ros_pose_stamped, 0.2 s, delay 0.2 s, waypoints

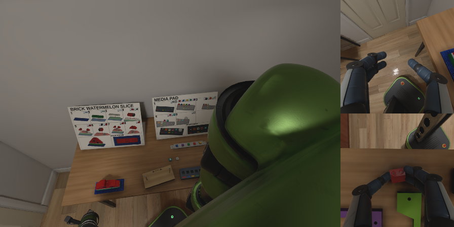R 57 -528 879, -33 22 -92, 49 87 4, 26, tips 0 -21 144, 12 22 146, -12 24 145. L 363 228 986, 37 49 -79, 56 -80 -24, 46, tips 0 32 145, 12 -31 147, -12 -31 147. Base. Camera 86 -51 1815, 45 -42 -79, -68 -74 0
right_pose: {position: {x: 0.0566, y: -0.5279, z: 0.8795}, orientation: {x: -0.246, y: -0.948, z: -0.069, w: 0.189}}
right_gripper: {position: 0.0261}
right_thumb: {thumb_x: 0.0000, thumb_y: -0.0206, thumb_z: 0.1440}
right_index: {index_x: 0.0115, index_y: 0.0216, index_z: 0.1463}
right_middle: {middle_x: -0.0115, middle_y: 0.0236, middle_z: 0.1451}
left_pose: {position: {x: 0.3635, y: 0.2277, z: 0.9861}, orientation: {x: -0.912, y: -0.248, z: -0.257, w: 0.200}}
left_gripper: {position: 0.0461}
left_thumb: {thumb_x: 0.0000, thumb_y: 0.0322, thumb_z: 0.1452}
left_index: {index_x: 0.0115, index_y: -0.0311, index_z: 0.1466}
left_middle: {middle_x: -0.0115, middle_y: -0.0310, middle_z: 0.1469}
base: {forward: 0.0000, left: 0.0000, turn_left: 0.000}

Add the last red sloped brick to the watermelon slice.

right_pose: {position: {x: 0.0563, y: -0.5279, z: 0.8786}, orientation: {x: -0.247, y: -0.948, z: -0.067, w: 0.190}}
right_gripper: {position: 0.0111}
right_thumb: {thumb_x: 0.0000, thumb_y: -0.0015, thumb_z: 0.1369}
right_index: {index_x: 0.0115, index_y: 0.0006, index_z: 0.1393}
right_middle: {middle_x: -0.0115, middle_y: 0.0109, middle_z: 0.1416}
left_pose: {position: {x: 0.3635, y: 0.2269, z: 0.9862}, orientation: {x: -0.912, y: -0.247, z: -0.257, w: 0.201}}
left_gripper: {position: 0.0464}
left_thumb: {thumb_x: 0.0000, thumb_y: 0.0326, thumb_z: 0.1460}
left_index: {index_x: 0.0115, index_y: -0.0316, index_z: 0.1465}
left_middle: {middle_x: -0.0115, middle_y: -0.0311, middle_z: 0.1468}
base: {forward: 0.0002, left: 0.0001, turn_left: 0.000}
